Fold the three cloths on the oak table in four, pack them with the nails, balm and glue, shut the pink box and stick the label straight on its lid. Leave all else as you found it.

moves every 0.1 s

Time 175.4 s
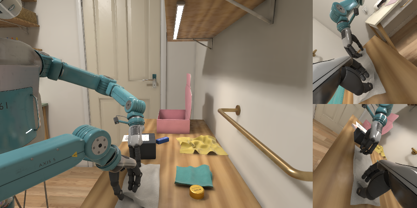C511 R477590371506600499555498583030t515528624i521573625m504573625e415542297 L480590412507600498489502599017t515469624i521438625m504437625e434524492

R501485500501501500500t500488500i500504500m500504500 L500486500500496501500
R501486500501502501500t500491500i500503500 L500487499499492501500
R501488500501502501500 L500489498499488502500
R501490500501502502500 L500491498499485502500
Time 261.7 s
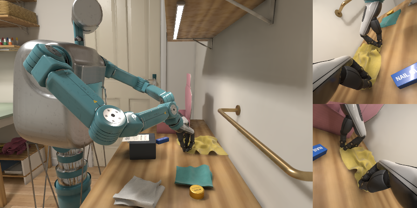C511 R532594450502600501588498548000t514544624i522551626m505548624e463544382 L532593488501600499422502562000t515463626i522450625m504450626e474530563

R499495498 L499496500
R499489497 L499490500
R498485497 L499485499
R498484497e503491492 L499483498
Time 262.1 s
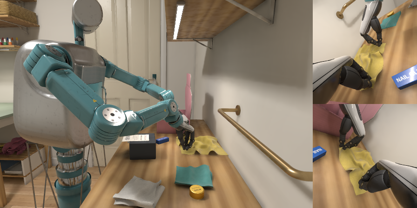C511 R532591449502600501588498547000t515544624i522551626m505548624e464543380 L532591488501600499422501562000t515463626i522450625m504450626e474529564

R498484497 L499484499
R498485497t501504499i499497499m500501501 L499486499
R498487498 L499488500
R499491498t501504499 L500490500
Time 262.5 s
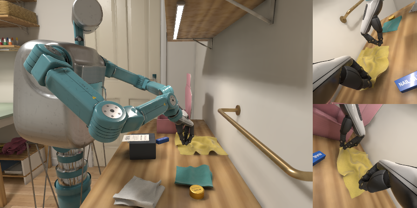C511 R531583448502600501588498547000t515543625i522552626m505549625e465540378 L531584487501600499422502562000t515463626i522451625m504450626e474526565

R500494498t500502499i499497499 L500493500
Rt500501499i499498499m500501500
hold
R499500500t500503499i500498499
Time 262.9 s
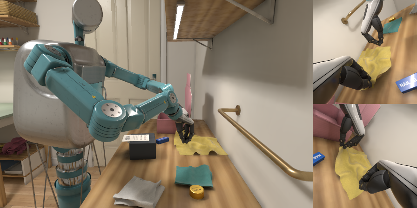C511 R531582447502600501588498547000t515542624i521552626m505549625e465539377 L531582487501600499422502562000t515463626i522451625m504450626e474525565

Rt501504499i500497499m499500500 L500500499
hold
L500500500
Rt500503499
Ri500497499
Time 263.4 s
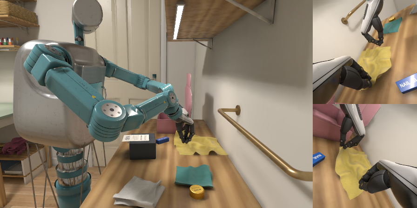C511 R531582447502600501588498547000t514543624i522552626m504549625e465539377 L531582487501600499422502562000t515463626i522451625m504450626e475525565

Rm501500500
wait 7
Ri500498499
Rt500502499
hold
Rt500503499i499497499
hold
R501501500t500499499i500501500m500503500
R501502499t500487500i501512501m499514501
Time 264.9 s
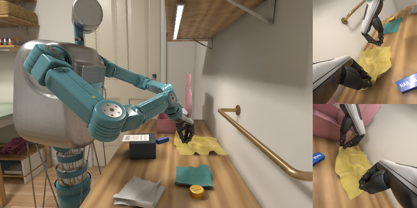C511 R531582447502600501588498547000t515542624i522553626m505551625e465540377 L531582487501600499422502562000t515463626i522451625m504450626e475525565

R502504499501500499500t500477500i501521501m500520502
R502506498501500498500t500477500i500522500m500519500
R502507498501500498500t500486500i499513499m500513499
R502507499501500498500
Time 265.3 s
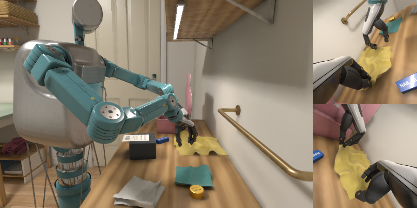C511 R532584447504600502588495547041t515518624i522575626m504573625e464541377 L531582487501600499422502562000t515463626i522451625m504450626e475525565

R502506499501500498500
R502505499
R502504499t500501500
R501503500
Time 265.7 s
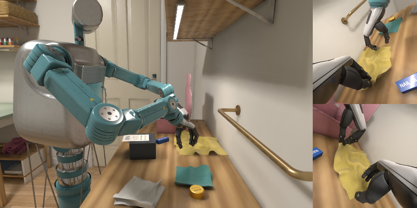C511 R533586446506600503588494547043t515518624i522576626m504575625e463542377 L531582487501600499422502562000t515463626i522451625m504450626e475525565

R500502500
R500501500
hold
hold
R500503500
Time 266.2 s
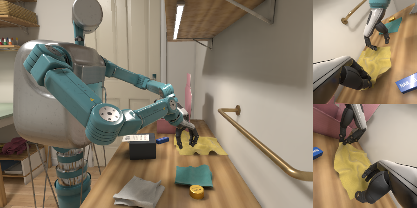C511 R533587446506600503588494547042t515518624i522576626m504575625e463542377 L531582487501600499422502562000t515463626i522451625m504450626e475525565

R500506500
R501510500
R501511500
R500512500
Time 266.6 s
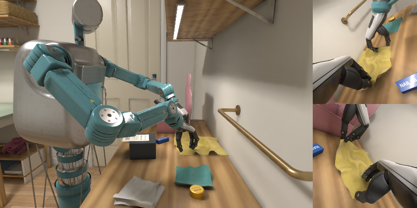C511 R533591446506600503588494547042t515518624i522576626m504575625e462543378 L531582487501600499422502562000t515463626i522451625m504450626e475525565

R500511500
R500508500
R500505500
Rt501500500
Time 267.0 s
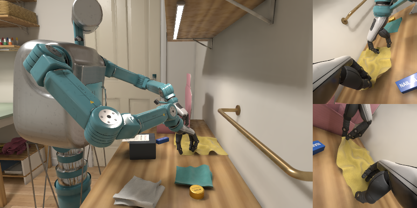C511 R533593446506600503588494547042t514518624i522576626m504575625e462544378 L531582487501600499422502562000t515463626i522451625m504450626e475525565

hold
hold
Rt501504501i499494500m500496501
Rm500496500
Rt500505500i500494500m500495500
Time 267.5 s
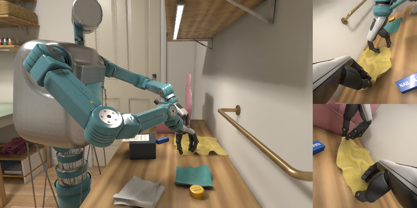C511 R533593446505600502588494547038t515519625i521571626m504572626e462544378 L531582487501600499422502562000t515463626i522451625m504450626e475525565

Rt500506500i500494500m500494500
Ri500494500
Rt501505500i500494500m500495500
Rt501506500i500494500m500495500
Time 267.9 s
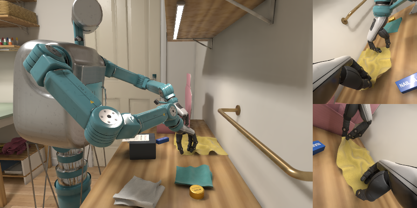C511 R533593446505600502588494547026t515524625i521563626m504565625e462544378 L531582487501600499422502562000t515463626i522451625m504450626e475525565

Rt501506500i500494500m500495500
Rt500506500i500493500m500495500
Rt500506500i500493500m500494500
Rt500506500i500493500m500494500
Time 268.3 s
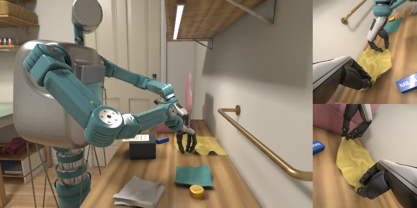C511 R533593446505600503588494548014t515529625i521556626m504559626e462544378 L531582487501600499422502562000t515463626i522451625m504450626e475525565

Rt501506500i500493499m500494500
Rt501506499i500492498m500494499
Rt500507499m500494499
Rt500506500m500495500
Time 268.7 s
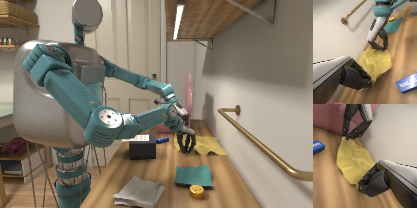C511 R533593446506600503588494548000t515537624i521548625m504551625e462544378 L531582487501600499422502562000t515463626i522451625m504450626e475525565

Rm500496500
Rt500505500m500496500
Rt501507500
Rt501508499
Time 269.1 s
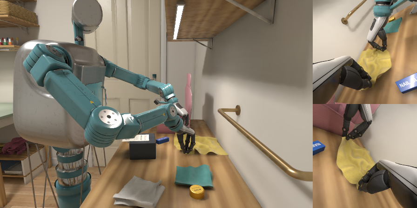C511 R533593447506600503588494547000t515539626i521549625m504547626e462544378 L531582487501600499422502562000t515463626i522451625m504450626e475525565

Rt501508499
Rt501507498i499496499m500498499
Rt501511496i499493497m500496498
Rt501513495i499492497
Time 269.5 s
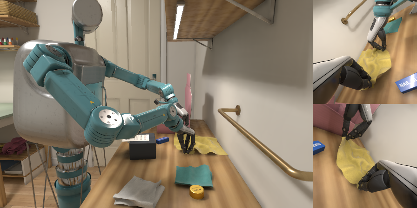C511 R533593447506600503588494547000t514540625i521548625m504547626e462544378 L531582487501600499422502562000t515463626i522451625m504450626e475525565

Rm501496498
hold
hold
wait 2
R500500499
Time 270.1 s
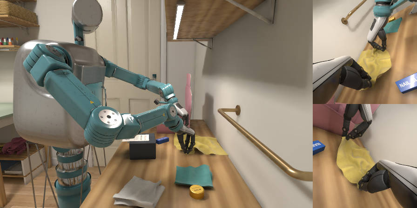C511 R533593446506600503588494547000t514541625i521548625m504547626e461544378 L531582487501600499422502562000t515463626i522451625m504450626e475525565

R499496499500500501500
R499490499
R498485499499500501500t502512496
R498484499499500502500
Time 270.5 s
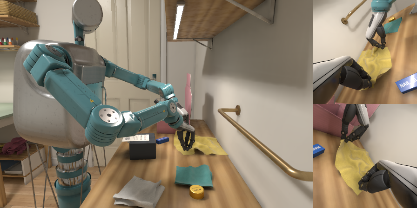C511 R532589446504600502588495547000t514541625i521548625m504547626e462543377 L531582487501600499422502562000t515463626i522451625m504450626e475525565

R498484499
R498485499499500501500t501502499i500502500m500504499
R498487499499500502500
R499490500m500503500
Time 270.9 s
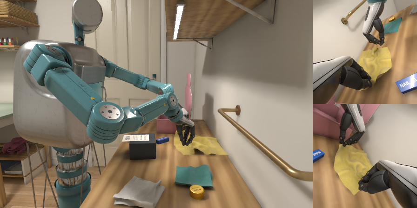C511 R531583445502600501588498548000t514540625i521549625m504550625e464541376 L531582487501600499422502562000t515463626i522451625m504450626e475525565

R500493500t501505499i499500500m500500501
Rm500499500
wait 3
Ri501500500
Rt501504499
hold
hold
Rt501503499i500501500
hold
hold
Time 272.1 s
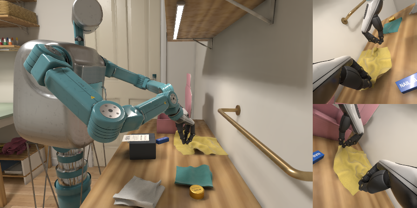C511 R531582446502600501588498548000t513540625i521549625m504550625e464540376 L531582487501600499422502562000t515463626i522451625m504450626e475525565

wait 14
Rt501503499
hold
hold
hold
hold
hold
hold
hold
hold
hold
hold
hold
hold
R501500500500498500500t501501499i501506501m500502500
R502500501500496500500t501490500i502516502m500511501
R503501502500493500500t501477500i503528502m500522501
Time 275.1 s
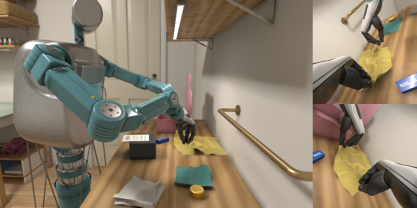C511 R532582446502600501586498551008t514535625i522558627m504557626e464539376 L531582487501600499422502562000t515463626i522451625m504450626e475525565

R504502503500491499500t500475499i500525499m500523500
R505503503501491499500t500483499i499517498m500516499
R505504502501491499500t500493499m500509499
R505505502501491500500i499502500m500504500
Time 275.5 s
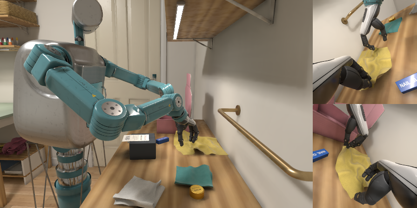C511 R533583447502600502579497561049t514515624i522579626m504577625e465538377 L531582487501600499422502562000t515463626i522451625m504450626e475525565

R505505502500491500500i499500500
R504506503500492499500t501500500
R503507502500493499500
R502506501500495500500
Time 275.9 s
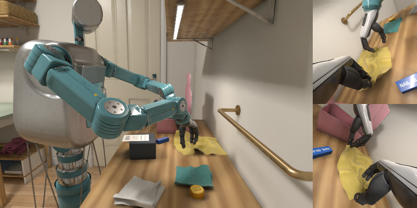C511 R535586448503600502571496571050t515514624i521579626m504579625e466538378 L531582487501600499422502562000t515463626i522451625m504450626e475525565

R502504501500496500500
Re503497500
hold
R501500500
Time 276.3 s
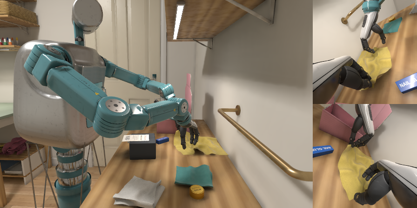C511 R536587448503600502569496572050t515514624i521579626m504579625e467537379 L531582487501600499422501562000t515463626i522451625m504450626e475526565

hold
hold
R500503500
R500506500
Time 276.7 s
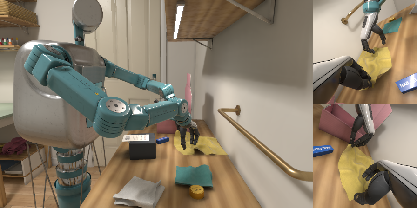C511 R536587448503600502569496572050t515514624i521579626m504579625e467537379 L531582487501600499422502562000t515463626i522451625m504450626e475526565

R500510500
R501512500
R501512500
R500510500
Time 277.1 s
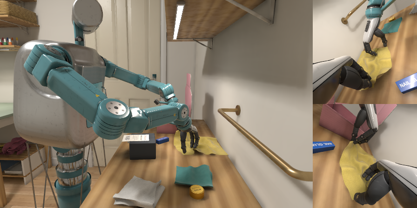C511 R536592448503600502569496572050t515514624i521579626m504579625e467539380 L531582487501600499422502562000t515463626i522451625m504450626e475526565

R499508500
R500505500
R500503500
Rt500501501
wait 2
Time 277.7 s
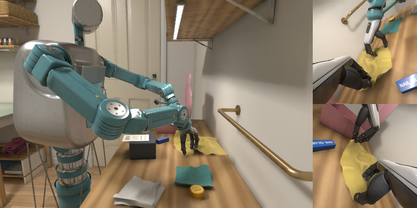C511 R536593448503600502569497572050t515514624i521579626m504579625e467540381 L531582487501600499422502562000t515463626i522451625m504450626e475526565

Rt500506500i500494500m500494500
Rt500511500i500489500m500490500
Rt500505500i500498500m500499500
Rt501509499i500496499m500499499
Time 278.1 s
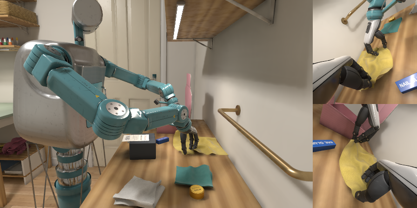C511 R536593448503600502569497572039t515519625i521573626m504573625e467539381 L531582487501600499422502562000t515463626i522451625m504450626e475526565

Rt501511498i500495499m500497499
hold
Rt501507499
Rt501505499i500497499m500497500
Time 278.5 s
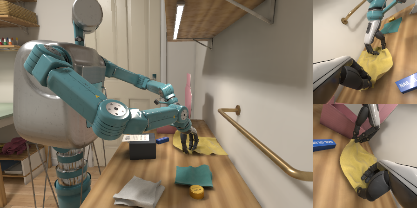C511 R536594448503600502569497572024t515529623i521567625m504569624e467540381 L531582487501600499422502562000t515463626i522451625m504450626e475526565

Ri500497500
Rt500503500i500497500m500498500
Rt500502500i500497500m500498500
hold
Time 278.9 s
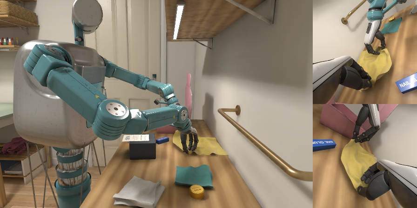C511 R536594448503600502569496572017t516533622i521563624m504566624e466540381 L531582487501600499422502562000t515463626i522451625m504450626e475526565

Rt500499501i500499500
Rt500498501i500501500
hold
Rt500497501i500501501
Ri500501501
hold
Rm500499501
Rt500499500i500499499
Rt500503500i500496499m500497500
Rt500505499i500495499m500497499
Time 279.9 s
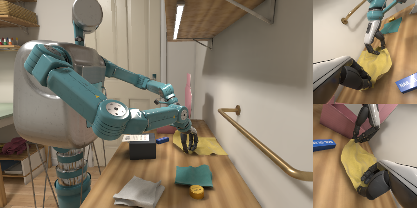C511 R536594448503600502569496572017t516532623i521564625m504565625e466540381 L531582487501600499422502562000t515463626i522451625m504450626e475526565

hold
Rt500504499i500497499m500498499
hold
hold
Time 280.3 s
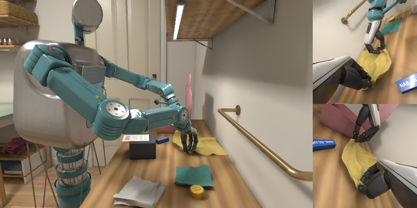C511 R536594448503600502569496572008t516537622i521559624m504562624e466540381 L531582487501600499422502562000t515463626i522451625m504450626e475526565

Rm500499500
Rt500501500
Ri500499500
R500499500500501500500t500501500m500499500
R499496499500503500500t500501500
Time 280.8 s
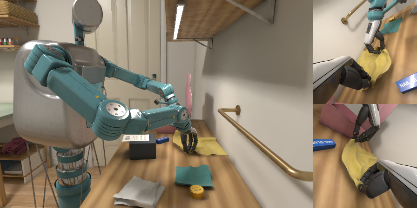C511 R536594448503600502570497572006t516538622i521558624m504560624e466540381 L531582487501600499422502562000t515463626i522451625m504450626e475526565

R497491498500505500500i500499500m500499500
R495486497500508501500t500501500i500499500
R494484496500510501500t500501500i500499500m500499500
R494483496500511501500t500501500i500499500
